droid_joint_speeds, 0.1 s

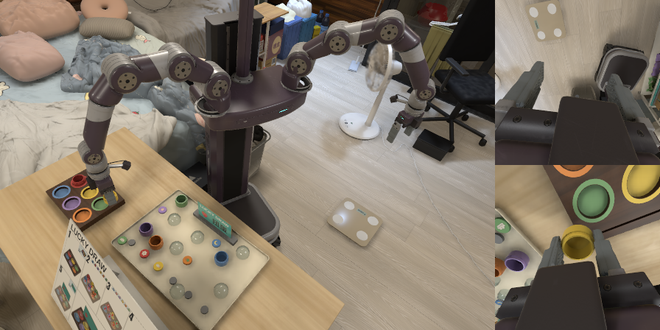R joints 84 51 23 80 1 25 -1, 107 -620 83, 1 0 -100, -100 -9 -1, 46. L joints 43 47 6 88 0 39 -43, 398 502 193, 0 0 -100, 0 -100 0, 94. Torso joints 804. Base. Camera 933 -576 1023, -58 37 -73, 48 87 7

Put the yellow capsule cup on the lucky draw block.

[0.41, 0.39, -0.26, -0.53, -0.11, 0.41, 0.08, 0.61, 0.00, 0.00, 0.00, 0.00, 0.00, 0.00, 0.00, 0.00, 0.000, 0.000, 0.000, 0.00]
